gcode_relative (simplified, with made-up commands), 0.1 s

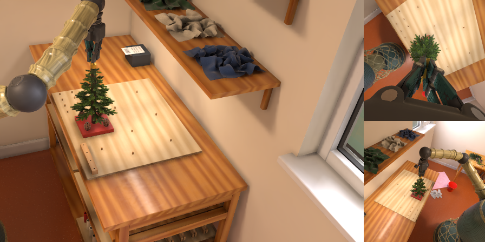R 729 99 1194, 0 0 -100, 86 -51 0, 5. Camera 699 -1456 2084, 21 77 -61, 98 -18 12

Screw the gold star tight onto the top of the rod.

G91 G1 X-0.1 Y0.4 Z-1.7 A0.0 B0.0 C0.0 S0.7
